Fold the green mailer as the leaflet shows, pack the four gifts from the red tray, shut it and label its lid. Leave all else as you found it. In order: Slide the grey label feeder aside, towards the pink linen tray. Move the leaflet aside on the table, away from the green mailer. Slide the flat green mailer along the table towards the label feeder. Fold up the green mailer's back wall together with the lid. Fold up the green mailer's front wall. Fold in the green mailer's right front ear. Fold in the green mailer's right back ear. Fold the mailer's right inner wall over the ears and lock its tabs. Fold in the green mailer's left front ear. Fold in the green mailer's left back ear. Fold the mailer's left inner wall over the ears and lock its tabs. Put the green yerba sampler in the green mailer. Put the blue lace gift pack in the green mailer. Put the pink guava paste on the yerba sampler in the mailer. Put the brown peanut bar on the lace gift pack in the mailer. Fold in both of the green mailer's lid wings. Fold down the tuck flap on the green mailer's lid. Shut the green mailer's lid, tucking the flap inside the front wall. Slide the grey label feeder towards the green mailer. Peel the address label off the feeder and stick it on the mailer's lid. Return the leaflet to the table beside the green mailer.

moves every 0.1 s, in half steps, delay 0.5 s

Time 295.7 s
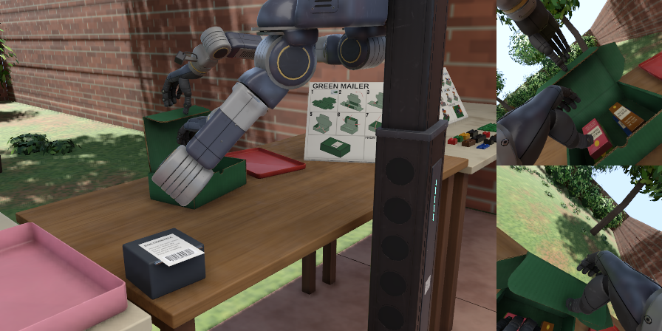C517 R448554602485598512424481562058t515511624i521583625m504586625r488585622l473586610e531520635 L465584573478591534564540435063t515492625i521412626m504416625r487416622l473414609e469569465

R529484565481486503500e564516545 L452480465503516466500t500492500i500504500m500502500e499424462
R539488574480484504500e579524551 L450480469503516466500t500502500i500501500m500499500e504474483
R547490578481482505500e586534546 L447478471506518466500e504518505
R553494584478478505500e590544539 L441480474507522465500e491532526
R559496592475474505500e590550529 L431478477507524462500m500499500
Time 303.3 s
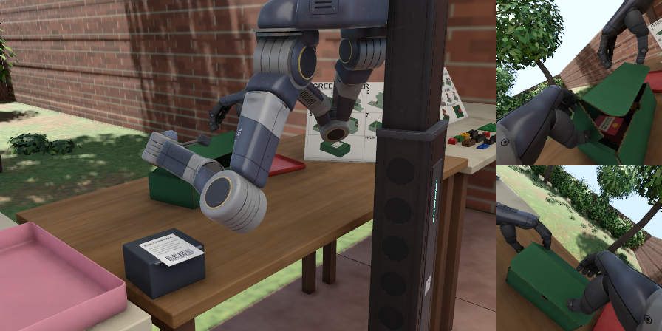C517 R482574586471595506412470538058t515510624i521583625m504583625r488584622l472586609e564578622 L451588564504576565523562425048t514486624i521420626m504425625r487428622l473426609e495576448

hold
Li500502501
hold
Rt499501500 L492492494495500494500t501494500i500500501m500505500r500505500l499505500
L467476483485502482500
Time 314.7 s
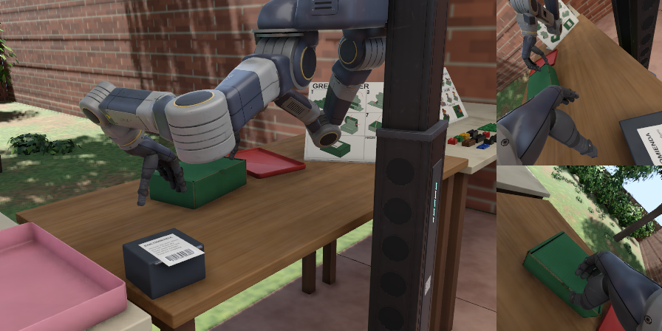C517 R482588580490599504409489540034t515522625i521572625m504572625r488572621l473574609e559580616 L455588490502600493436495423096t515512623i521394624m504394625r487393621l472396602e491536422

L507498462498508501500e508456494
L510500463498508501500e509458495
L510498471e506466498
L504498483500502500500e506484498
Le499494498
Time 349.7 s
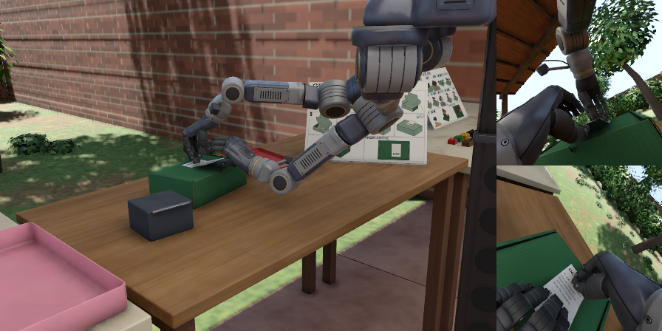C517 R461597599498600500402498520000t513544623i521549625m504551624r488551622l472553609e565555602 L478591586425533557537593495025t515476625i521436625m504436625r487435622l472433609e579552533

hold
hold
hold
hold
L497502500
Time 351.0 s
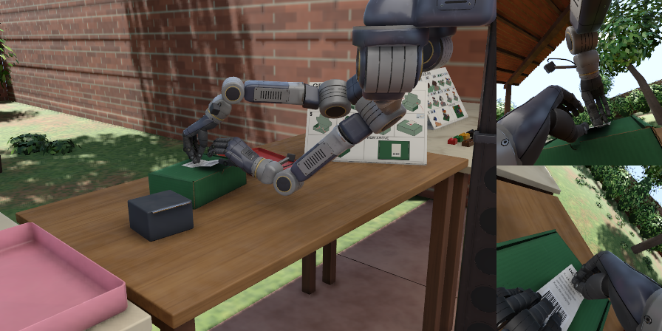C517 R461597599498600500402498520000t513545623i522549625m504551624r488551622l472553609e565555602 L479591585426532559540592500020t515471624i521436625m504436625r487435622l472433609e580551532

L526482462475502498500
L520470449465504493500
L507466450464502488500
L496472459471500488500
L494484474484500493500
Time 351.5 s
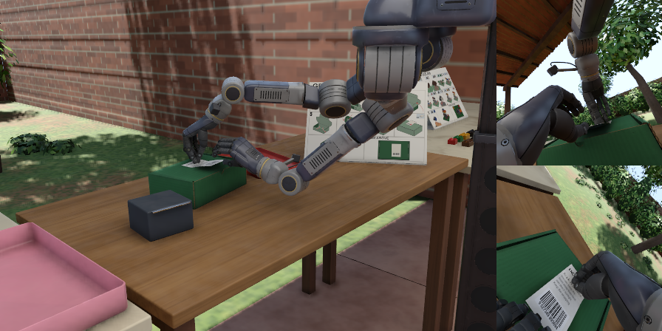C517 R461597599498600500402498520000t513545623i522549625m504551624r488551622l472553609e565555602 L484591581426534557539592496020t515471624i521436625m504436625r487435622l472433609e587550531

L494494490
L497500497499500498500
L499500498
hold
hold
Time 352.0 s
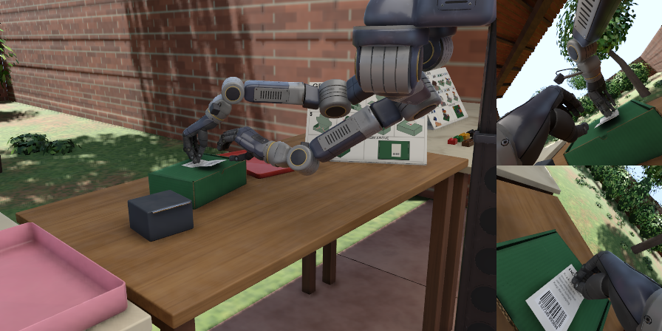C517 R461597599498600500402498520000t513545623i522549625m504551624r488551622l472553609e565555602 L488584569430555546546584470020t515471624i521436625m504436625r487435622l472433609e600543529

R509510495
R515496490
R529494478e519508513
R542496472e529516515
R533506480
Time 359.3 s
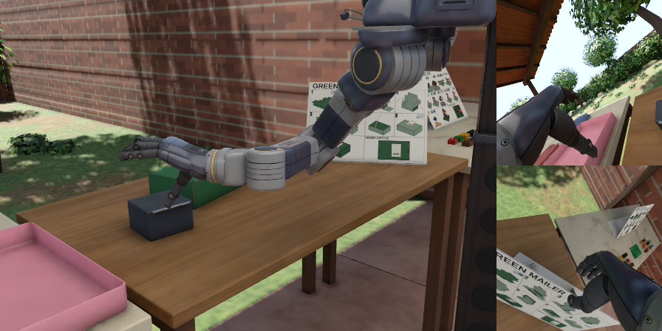C517 R611542698493595470523531592047t515516624i521578626m504578625r487578622l472580609e649508624 L454570467424561522559579482096t515512623i521396625m504394625r487393621l472396603e538571514

R498532479t500504500i500494500m500495500r500494500l500494500 L528512443500494500500
R496534480t500504500i500494500m500495500r500494500l500495500e515516493 L529514444e489516468
R496534480t500504500i500494500m500495500r500494500l500495500e513512494 L529512444500496500500
R496530480t500504500i500494500m500495500r500494500l500495500 L528512443500494500500
R498518486t500504500i500494500m500495500r500494500l500495500 L528512443
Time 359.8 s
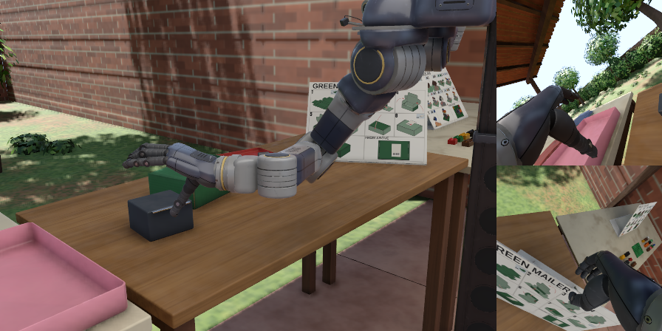C517 R610548695493595470523531592036t515522624i521573626m504573625r487573622l472574609e652511623 L459572457424561520559579483096t515512623i521396625m504394625r487393621l472396603e537574510

Rt500505500i500494500m500495500r500494500l500495500 L529512444500496500500
Rt500505500i500494500m500495500r500494500l500495500 L528512443500494500500
Rt500505500i500494500m500495500r500494500l500495500 L526512444502494499500e495522457
Rt500505500i500494500m500495500r500494499l500495500 L529512444
Rt500505500i500493500m500495500r500494499l500495500 L529512444500496500500
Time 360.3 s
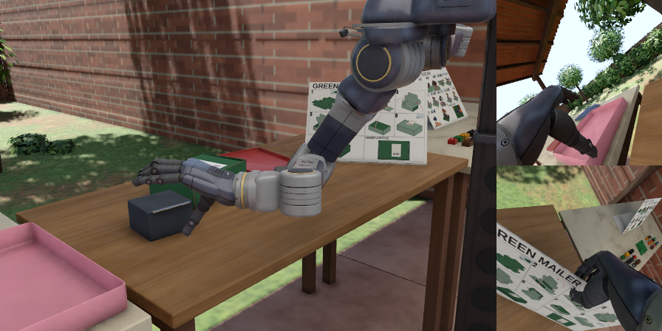C517 R609557690493595470523531592020t515528624i521563626m504564625r487563622l472565609e657516621 L467575441423562516560579486096t515512623i521396625m504394625r487393621l472396603e534579497

Rt500505500m500495500r500499500l500495500 L524510451501494502500
Rt500505500m500495500l501496500 L519508460
Rt500502500i500497499m500498500r500499500l501496500 L512506474500498500500
Rt501511496i500491497m500498499r500498499l501499500 L505502488
Rt502521491i499486494m500496497r501497499l501499500
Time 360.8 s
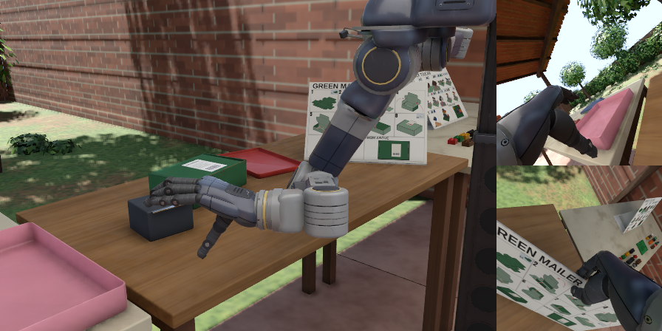C517 R609557690493595470523531592005t515535625i521554626m504556625r487554622l472557609e656517621 L475578426423562513561579489096t515512623i521396625m504394625r487393621l472396603e534585485

Rt503529486i498483492m500494496r501496498l501498499 L500500497
Rt503527487l500498499
R500496494t503527487i497482492m501494497
R497490484507500499500
R495484473512500498500t502527488r500498499
R494482465513502497500
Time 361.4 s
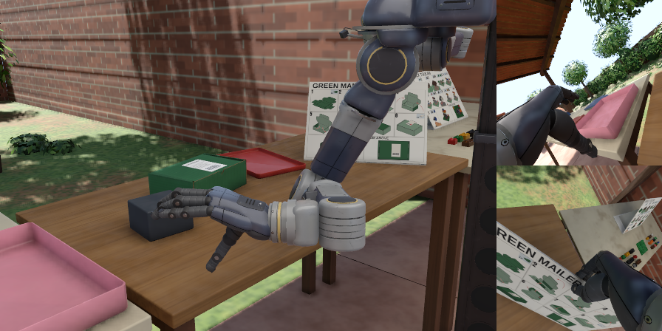C517 R609557690493595470522531592000t516538624i521551626m504552625r488553621l472554610e656517621 L478580420422562512561579491096t515512623i521396625m504394625r487393621l472396603e535587481

R494482465513502497500e523486481
R493484464515500496500e521488482 Le497498503
R493482461515500496500e520492483
R492478462513500497500
R494472468513500497500
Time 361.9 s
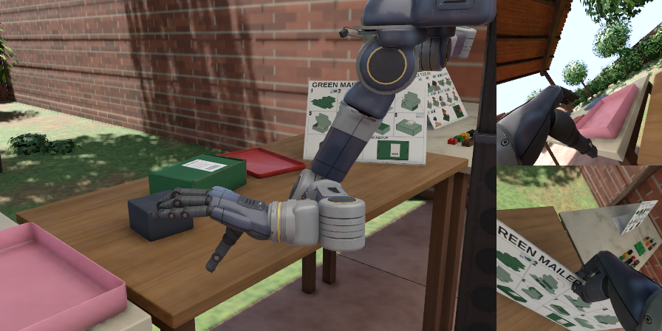C517 R608555687494597475523526594000t516539624i523551626m505552624r488552621l472554609e660517618 L478580420422562512561579491096t515512623i521396625m504394625r487393621l472396603e535587481

R496460477509500498500
R498452486504500499500
R499446493
R499446496e491468502
R500450497
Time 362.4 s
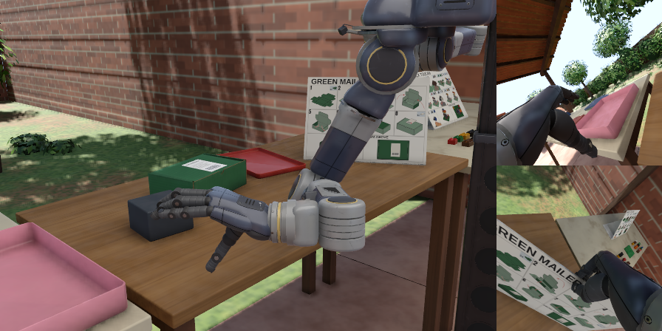C517 R606551678497599488524512596000t516539624i523551626m505552624r488552621l472553609e665514614 L478580420422562512561579491096t515512623i521396625m504394625r487393621l472396603e534586481

R502456496
R502472496i496481491m500495498l501499500
R500486497
hold
hold
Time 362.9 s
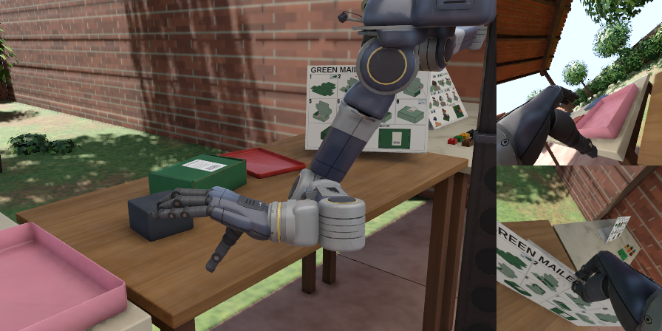C517 R606538676498600491524509597000t516539624i523551626m505552624r488552621l472553609e664507614 L478580420422562512561579491096t515512623i521396625m504394625r487393621l472396603e534587481

hold
hold
Re493524511
Re489540517
hold
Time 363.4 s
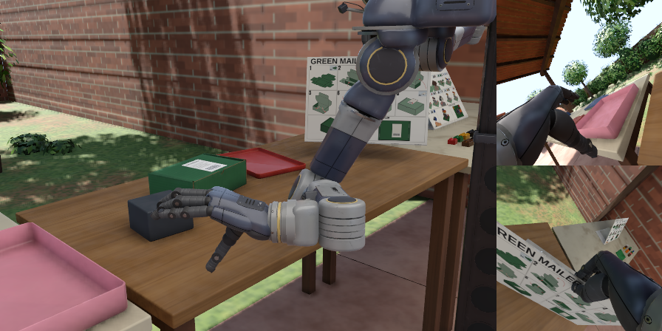C517 R605534675498600491523509597000t516539624i523551626m505551625r488552621l473553609e664505614 L478580420422562512561579491096t515512623i521396625m504394625r487393621l472396603e534587481

hold
hold
hold
B497507500
B492520500
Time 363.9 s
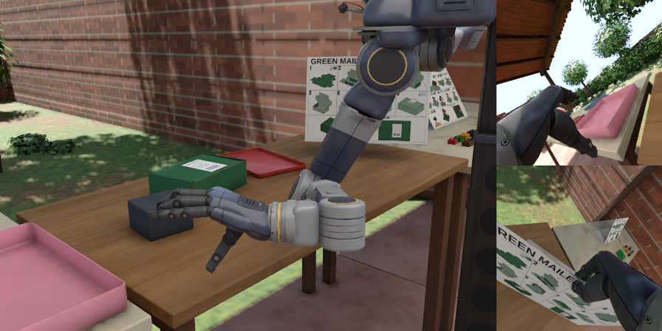C517 R605534675498600491523509597000t516539624i523551626m505551625r488552621l473552609e662511616 L478580420422562512561579491096t515512623i521396625m504394625r487393621l472396603e534587481

B487535500
R500486482503500500500 B483546500
B481551500
B481550500
B483544500
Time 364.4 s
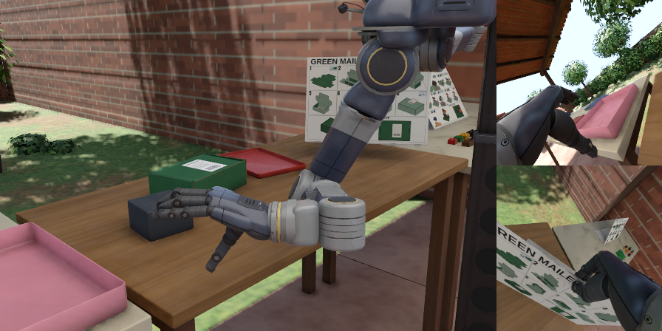C517 R605535675498600491524510597000t516539624i523551626m505551625r488552621l473552609e662511612 L477579419422562511561579490096t515512623i521396625m504394625r487393621l472396603e534587477

B488533500
Rt503527487i496480491m500496498 B493519500
hold
hold
hold
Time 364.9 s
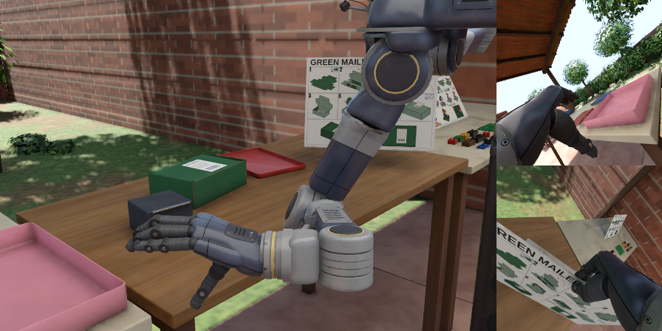C517 R602533645498600492523508597000t516539624i523551626m505551625r488552621l473552609e658511584 L474580390422562512561579491096t515512623i521396625m504394625r487393621l472396603e530587449

hold
hold
hold
hold
hold
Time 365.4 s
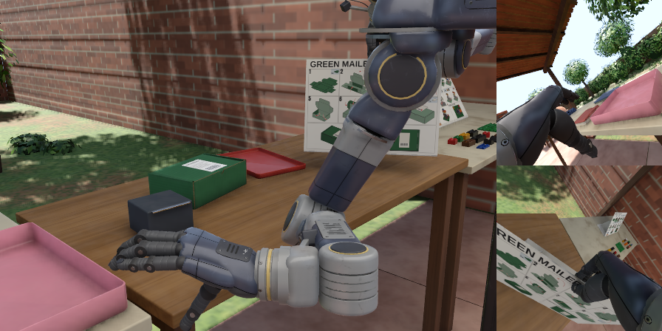C517 R601534640498600491524509597000t516538624i522550626m504551625r488552621l473552609e658511580 L473580384422562512561579490096t515512623i521396625m504394625r487393621l472396603e529587445

hold
hold
R482496479500492500500
R462494461500482500500
R449494452500474500500
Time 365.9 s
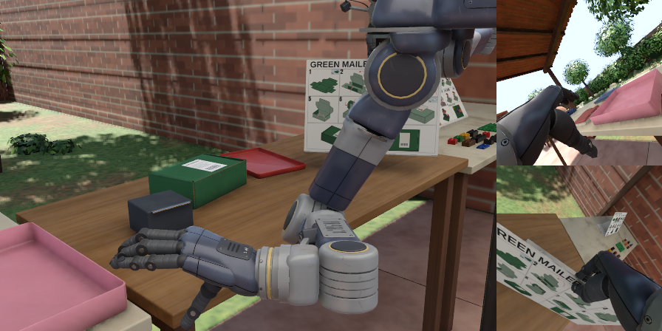C517 R601533639498600491524509597000t516538624i522550626m504551625r488552621l473552609e658511579 L473580384422562512561579491096t515512623i521396625m504394625r487393621l472396603e529587444

R442496447501472502500e491502508
R440498441501470502500e491500508
R441496440500470500500e482498513
R441496440500470500500e479500515
R440496438500470500500e477498517
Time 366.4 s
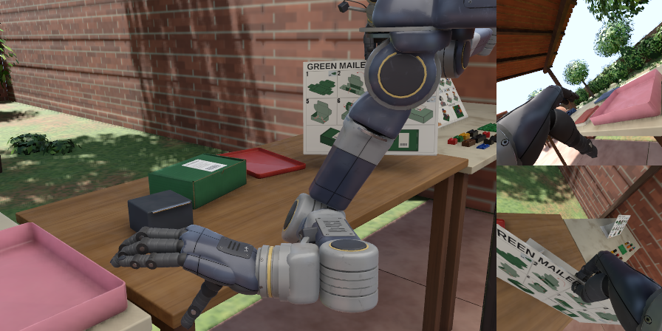C517 R595533634499600491515509598000t516538624i522550626m504551625r488552621l473552609e657512581 L473580384422562512561579491096t515512623i521396625m504394625r487393621l472396603e529587444

R441496437500472500500e473494518
R443498436498472501500e473496518
R444498437498470501500
R446498436500470500500
R446500433500472500500
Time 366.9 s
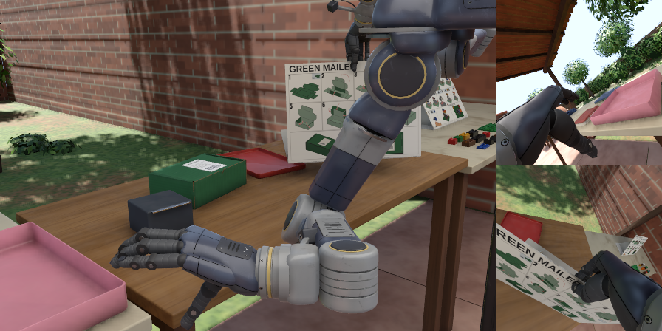C517 R579534619501600492487508599000t516538624i522550626m504551625r488552621l473552609e652511584 L473580384422562512561579491096t515512623i521396625m504394625r487393621l472396603e529587444

R446502433498472501500e461496519
R447504435498470501500t503528487m500497498r500499500l501499500e460496518
R447506435500470500500e456496519
R449508433501470502500e452496517
R449510433500472500500e447498518
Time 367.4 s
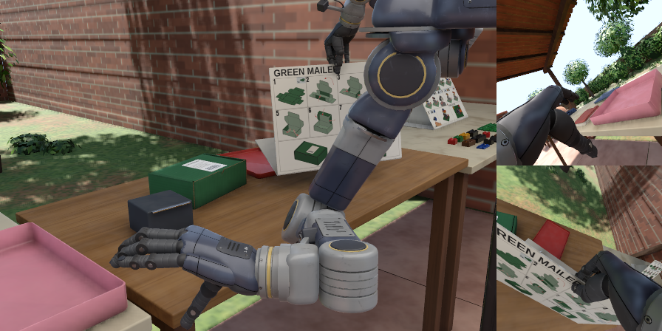C517 R563534602504600492460509591000t516538624i522550626m504551625r488552621l473552609e643511589 L473580384422562512561579491096t515512623i521396625m504394625r487393621l472396603e529587444

R454510437500474500500e445500515
R459508443498476501500e451498510
R467506452498480501500e462498508
R477504464500484500500
R488502479501490502500
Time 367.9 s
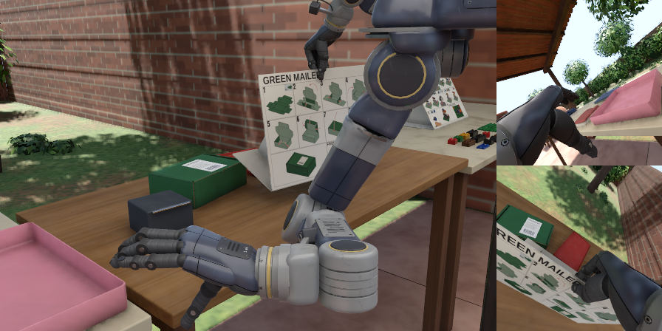C517 R549536586505600493438508578000t516538624i522550626m504552624r488552621l474552609e633510593 L473580384422562512561579491096t515512623i521396625m504394625r487393621l472396603e529587444

hold
hold
R502496499
hold
Rm500497499l501498499
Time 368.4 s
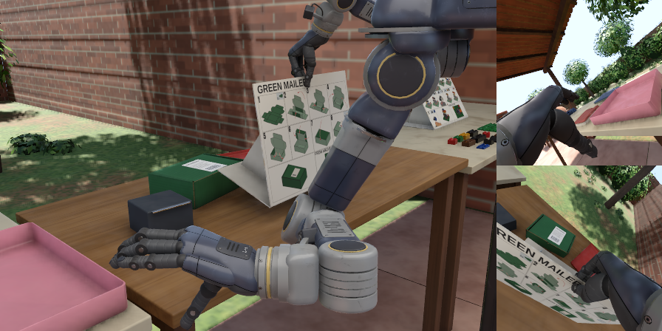C517 R538539571507600494423509563000t516538624i522550626m504552624r488552621l474552609e620509596 L473580384422562512561579491096t515512623i521396625m504394625r487393621l472396603e529587444

hold
hold
R504498499
hold
hold
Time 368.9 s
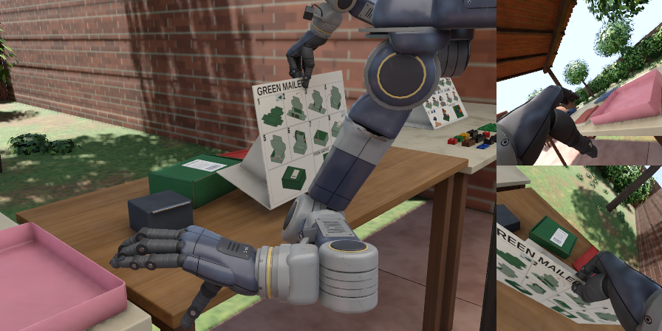C517 R538539571506600495422508562000t516538624i522550626m504552624r488552621l474552609e620509596 L473580384422562512561579491096t515512623i521396625m504394625r487393621l472396603e529587444

hold
R490510506496500495500
R479524515492500491500
R474532516492500491500
R479534512495500494500
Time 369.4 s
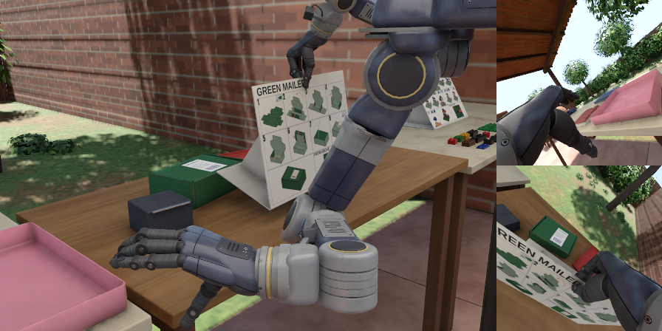C517 R538539571506600495422508562000t516538624i522550626m504551625r488552621l474551609e620509596 L473580384422562512561579491096t515512623i521396625m504394625r487393621l472396603e529587444

R488530508496500495500
R494526502e496508501
R497522503500500497500
R497520503500500497500
R492524506496500495500
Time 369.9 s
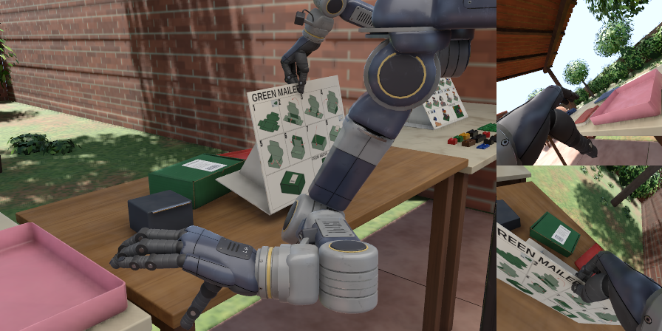C517 R534544574512599490423515562000t516538624i522550626m504552625r488552621l474551609e616512597 L473580384422562512561579491096t515512623i521396625m504394625r487393621l472396603e529587444

R489528509494500492500
R488530510492500491500i497483492m500494496r500497499l499501500
R488532510492498488500
R489532509492498488500
R492528506492500491500
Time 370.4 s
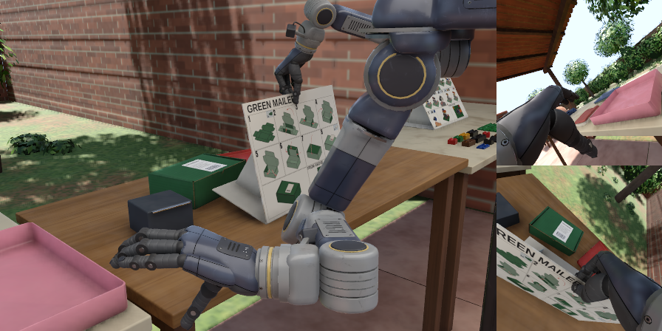C517 R531551576515598488424519562000t516539624i522550626m504552625r488552621l474551609e614515597 L473580383422562512561579491096t515512623i521396625m504394625r487393621l472396603e529587444

R498524501495500494500
R505520496
hold
hold
R509508492
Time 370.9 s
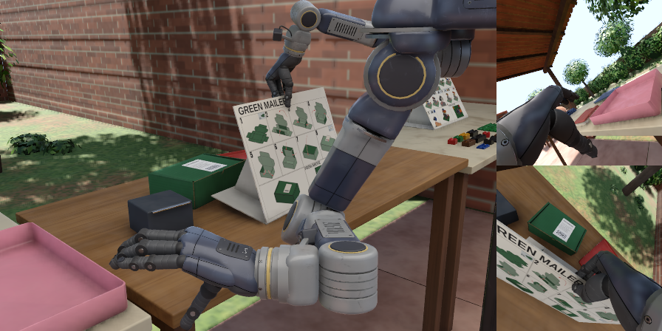C517 R526554580522596482425528560000t516539624i523551626m503551624r487552621l473553609e607516597 L472580384422562512561579491096t515512623i521396625m504394625r487393621l472396603e529587444

R509498492
R509492492
R511488491499500498500e506488500
R517490489499500498500
R520498486499500498500
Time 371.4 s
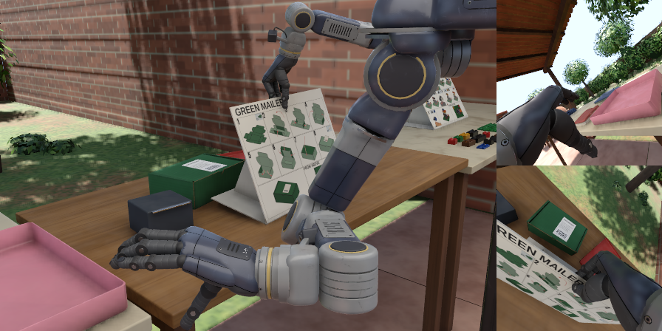C517 R525554581523595481426530560000t516539624i523551626m503551624r487552621l473553609e607516597 L473580384422562512561579491096t515512623i521396625m504394625r487393621l472396603e529587444

R514508488496500495500
R506516495496500493500
R498522501496500493500
R494526505495500494500
R494528505494500492500
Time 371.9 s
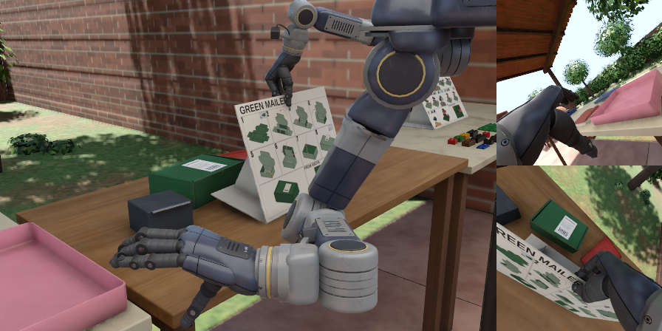C517 R527553579524595480426531559000t516539624i523551626m503552624r487552621l473553609e608514597 L473580384422562512561579491096t515512623i521396625m504394625r487393621l472396603e529586444

R495526504495498491500
R500524500496498493500
hold
hold
hold
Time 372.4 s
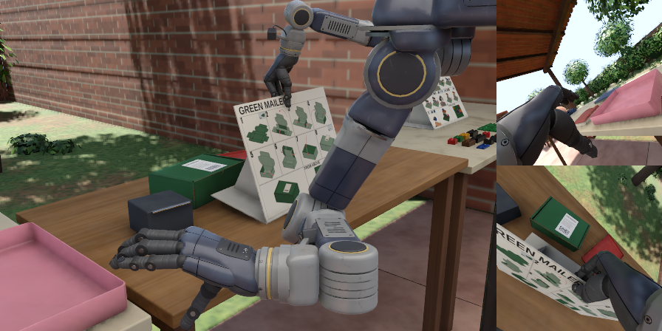C517 R526554580528593477428536559000t515539624i523551626m503551623r487551621l473553609e605515597 L473580384422562512561579491096t515512623i521396625m504394625r487393621l472396603e530586444

R517504486510500512500
R526490481519500526500e554498502
R533480474520500527500
R535476473519500523500
R532474473514500517500
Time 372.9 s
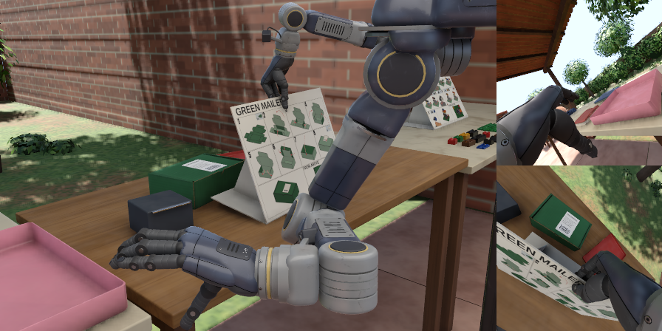C517 R525555581530592476428539558000t515539624i523551626m503551623r487551621l473553609e603515597 L473580384422562512561579491096t515512623i521396625m504394625r487393621l472396603e530586444

R531476474509500511500
R529484475505500506500
R529490478503500503500
R524494482
R521498485
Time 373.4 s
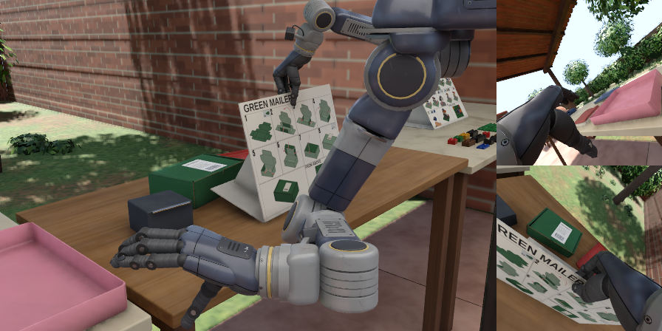C517 R532551575510599492423513562000t516539624i523551626m503552624r487552622l473553609e616514597 L473580384422562512561579491096t515512623i521396625m504394625r487393621l472396603e529587444

R518498485e513494500
R516498484
R518498485
R518500487
R512500490
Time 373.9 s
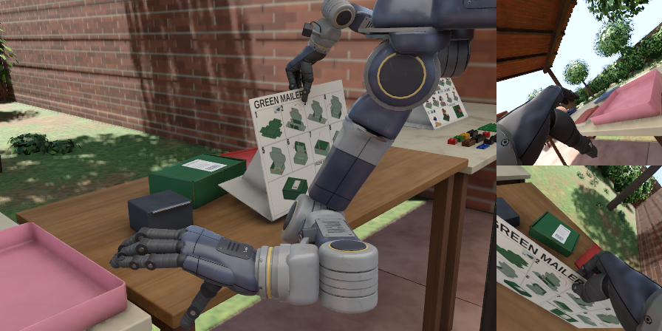C517 R538549570507600495422509562000t516539624i523551626m503552624r487552621l473553609e621514596 L473580384422562512561579491096t515512623i521396625m504394625r487393621l472396603e529587444

R506502495
R503504497
R503504497
R503502497t502526488r501496498
R502502499
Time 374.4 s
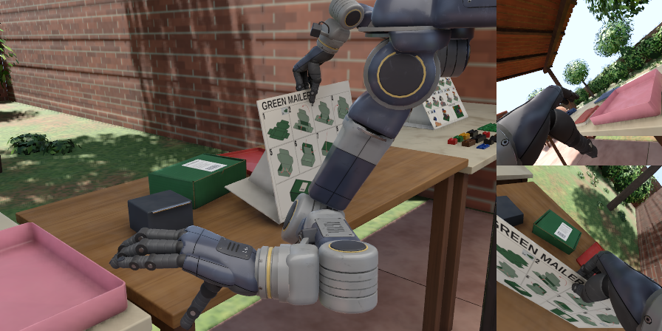C517 R542549567507600495422509562000t516539624i523551626m503552624r487552621l473553609e623514596 L473580384422562512561579491096t515512623i521396625m504394625r487393621l472396603e529587444

R491504508497500497500
R479506515495500494500
R473508520494500492500
R473508520494500492500
R474506519494500492500
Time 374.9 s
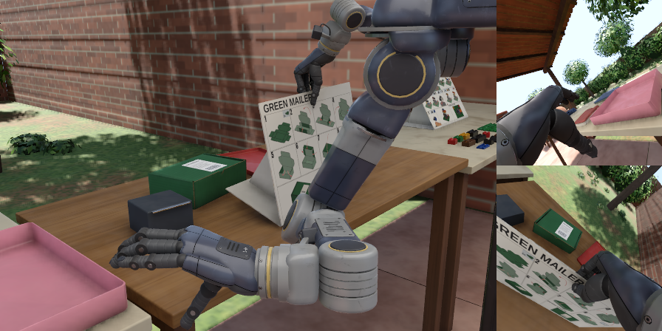C517 R542550567507600495422509562000t516539624i523551626m503552624r487551621l473553609e624514596 L473580384422562512561579491096t515512623i521396625m504394625r487393621l472396603e529587444

R476508521494500492500e479496502
R476510521495500494500
R476510521495500494500
R476510518495500494500
R477510517496500493500
